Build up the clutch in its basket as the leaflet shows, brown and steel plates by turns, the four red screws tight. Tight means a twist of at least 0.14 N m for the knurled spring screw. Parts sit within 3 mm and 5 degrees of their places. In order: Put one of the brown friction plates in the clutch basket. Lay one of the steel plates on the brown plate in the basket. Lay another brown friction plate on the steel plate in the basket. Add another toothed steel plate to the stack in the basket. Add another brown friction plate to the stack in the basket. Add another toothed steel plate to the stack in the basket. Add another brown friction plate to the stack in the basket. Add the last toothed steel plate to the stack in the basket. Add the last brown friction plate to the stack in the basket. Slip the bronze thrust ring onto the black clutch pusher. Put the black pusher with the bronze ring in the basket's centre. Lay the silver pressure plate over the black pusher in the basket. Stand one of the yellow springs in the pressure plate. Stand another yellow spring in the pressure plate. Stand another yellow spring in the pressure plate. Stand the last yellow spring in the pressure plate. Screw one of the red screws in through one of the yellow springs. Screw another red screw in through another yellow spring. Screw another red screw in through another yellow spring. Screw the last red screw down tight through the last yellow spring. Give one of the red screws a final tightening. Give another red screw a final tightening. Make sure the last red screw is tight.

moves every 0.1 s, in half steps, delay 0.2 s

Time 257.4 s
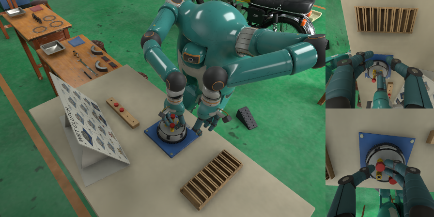C546 R513684405500600500423500563021t500480645i512519647m488519646e489629475 L540659379500600500424500434028t500523645i512478646m488478646e612586392

R501500502500382500500e497492500
R501500502502380499500
R500498500502380499500
R498500501502380499500
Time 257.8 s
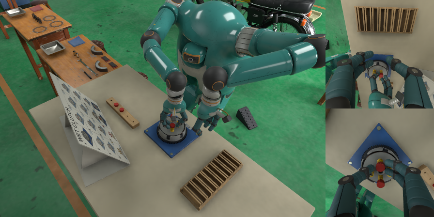C546 R514683405500600500400500492023t500479646i512519647m488519646e489629476 L540659379500600500424500434028t500523645i512478646m488478646e612586392

R498500501500380500500
R498500501500380500500e494494502
R498500501500380500500
R500500500502380499500
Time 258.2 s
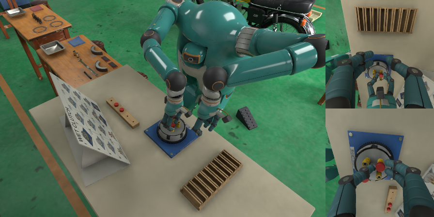C546 R513683405500600500443500418023t500479646i512519647m488519646e488628476 L540659379500600500424500434028t500523645i512478646m488478646e611586392

R500500500502382499500
R500500500502382499500e498494501
R497500500500380500500
R499500498500380500500
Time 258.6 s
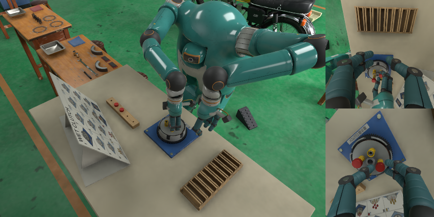C546 R513683405500600500527500404023t500479646i512519647m488519646e488628476 L540659379500600500424500434028t500523645i512478646m488478646e612586392

R500500500502380499500
R500500500502380499500
R500500500500380500500e500492500
R499500498500380500500
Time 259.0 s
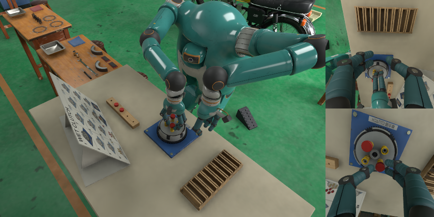C546 R513683405500600500591500460023t500479646i512519647m488519646e488627475 L540659379500600500424500434028t500523645i512478646m488478646e612587392

R499498498500380500500
R502502499502382499500
R502500499502380499500
R502500499500380500500e502494499
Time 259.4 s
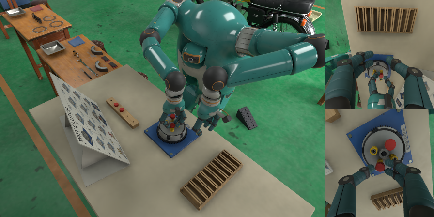C546 R513683405500600500589500545023t500479646i512519647m488519646e488626476 L540659379500600501424500434028t500523645i512478646m488478646e611586392

R500502500500380500500
R500500500500406500500
R500502500500454500500
R500500500500488500500
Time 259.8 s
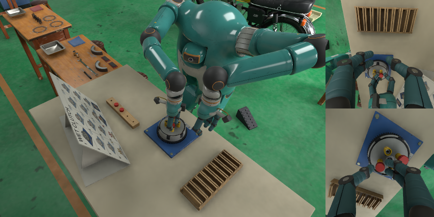C546 R513684405500600500524500597023t500479646i512519647m488519646e488626475 L540659379500600500424500434028t500523645i512478646m488478646e612586392

hold
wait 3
R502502499
hold
hold
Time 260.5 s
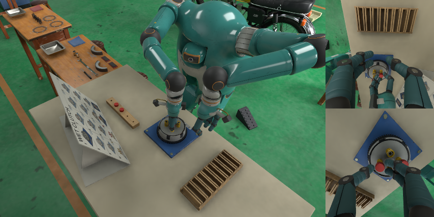C546 R513684405500600500513500599023t500479646i512519647m488519646e488626475 L540659379500600500424500434028t500523645i512478646m488478646e612586392

hold
Rt500506500i500495500m500495500
hold
Rt500506500i500495500
Rt500501499i500495500m500495500
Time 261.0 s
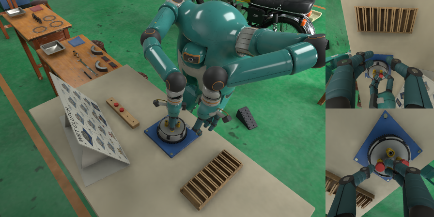C546 R513684405500600500513500599019t500482646i512518647m488517646e489626475 L540659379500600500424500434028t500523645i512478646m488478646e612586392

Rt500500499i500499500m500495500
Rm500495500
Rt500513495i500492497m500493497
Rt500524489i500484493m500486493
Rt500524489i500483493m500486493
Rm500486493
R498498501500526500500
R498498501500572500500m500485493
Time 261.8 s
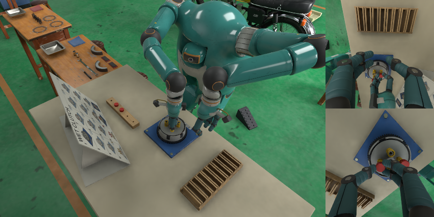C546 R513684405500600500513500599010t500485645i512513646m488512646e489626475 L540659379500600500424500434028t500523645i512478646m488478646e612586392

R498498501500606500500t500525488i500481492m500483492e496498501
R500498503498618501500t500527485i500479490m500481490
R500498503498620501500t500529483i500478489m500479489
R500498503500620500500t500529484
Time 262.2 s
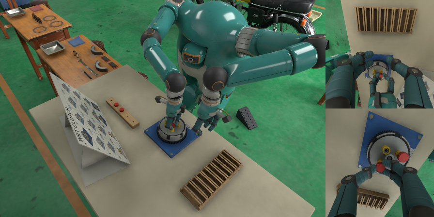C546 R513684405500600500555500584010t500485645i512513646m488512646e489626475 L540659379500600500424500434028t500523645i512478646m488478646e612586392

R502498503500620500500m500480490e500498500
R502498503500620500500
R502498503500620500500
R504498502500620500500
